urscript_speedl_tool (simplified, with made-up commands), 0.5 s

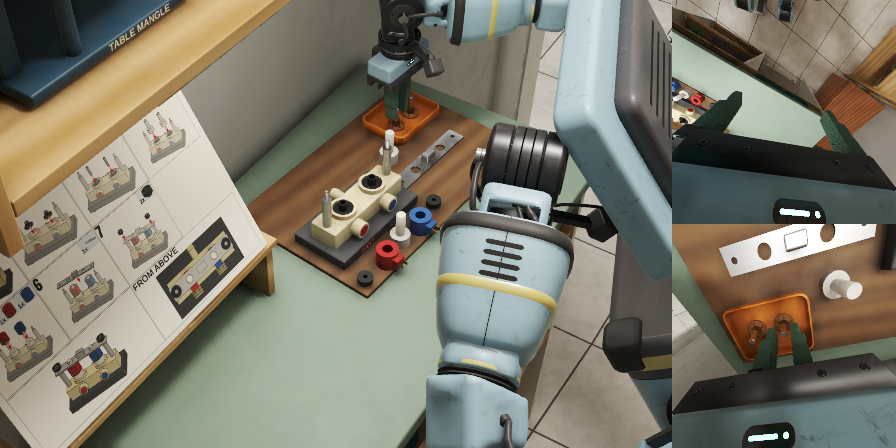R 97 1057 1326, 0 100 0, -63 0 -78, 19. L 169 809 670, 0 100 0, -26 0 -97, 110. Base. Camera 1110, 0 71 70, 100 1 0

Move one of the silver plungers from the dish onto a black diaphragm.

right: speedl(in_tool([0.000, 0.000, 0.007, 0.00, 0.00, 0.00]), a=5)
right: rq_move(211)
left: speedl(in_tool([0.000, 0.000, 0.000, 0.00, 0.00, 0.00]), a=5)
left: rq_move(0)
set_base([0.000, 0.000, 0.000])
